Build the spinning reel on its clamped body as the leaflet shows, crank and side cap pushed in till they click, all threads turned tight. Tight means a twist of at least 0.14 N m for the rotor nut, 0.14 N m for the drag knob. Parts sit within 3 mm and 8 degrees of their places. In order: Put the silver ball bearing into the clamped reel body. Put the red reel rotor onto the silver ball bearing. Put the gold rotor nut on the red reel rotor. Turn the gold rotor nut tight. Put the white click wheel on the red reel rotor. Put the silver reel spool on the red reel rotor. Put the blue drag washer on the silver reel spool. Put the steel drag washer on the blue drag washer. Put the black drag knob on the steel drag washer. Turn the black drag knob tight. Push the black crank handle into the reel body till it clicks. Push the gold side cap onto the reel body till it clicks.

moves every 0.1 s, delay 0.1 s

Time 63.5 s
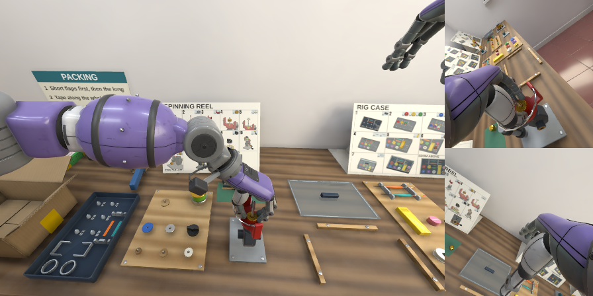C534 R587515332500600500505500600096t515488623i521606624m504606625r487607622e613517258 L517590309500600500400500498022t515471624i523434625m506433625r490458556e422526295 E503534

L500500498500467500500e500510501
L501500499500461500500e502521504
L500500501500454500500
L501500501501451500500t501500500i501501500
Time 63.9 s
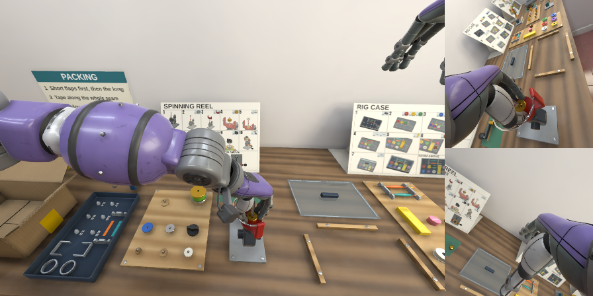C535 R587516332500600500505500600096t515488623i521606624m504606625r487607622e613517258 L517590308499600500415499447022t514471624i523434625m506433625r490458556e422528295 E503534

L501501500501449500500e538505513
L501500500500449500500
L501500501500449500500e550497509
L501500501500449501500
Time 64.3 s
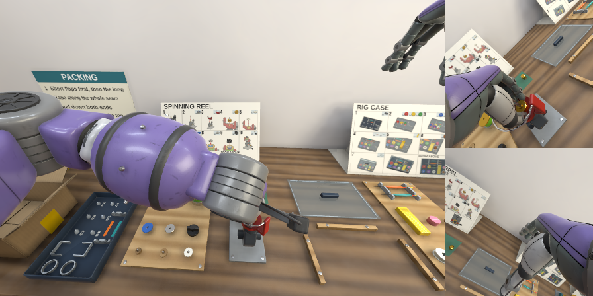C534 R587516332500600500505500600096t515488623i521606624m504606625r487607622e613517258 L517590308501600499474500403022t515471624i524435625m506433625r490458556e437530299 E503534

L500500500500449502500e552488501
L500500499500449502500t501497499e553470495
L500499500500450501500t500501500i499500500r500501505e544475493
L500500500500464501500t500499500r500502510
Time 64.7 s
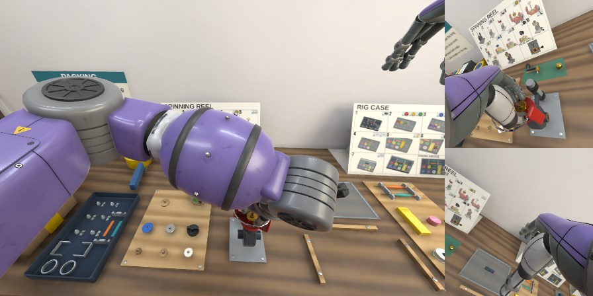C534 R587516332500600500505500600096t515488623i521606624m504606625r487607622e613517258 L518590308501600500557500418023t515472624i524435625m506433625r490458556e462522299 E503534

L500501500t501494499i499502499m500503499r500501508
L500501500500512500500t501490498i499505499m500505499r500499502e497487498
L499501500500536500500t502489497i499505499m500506498r500499498e481478498
L498502501499547501500t502489497i499505499r500500497
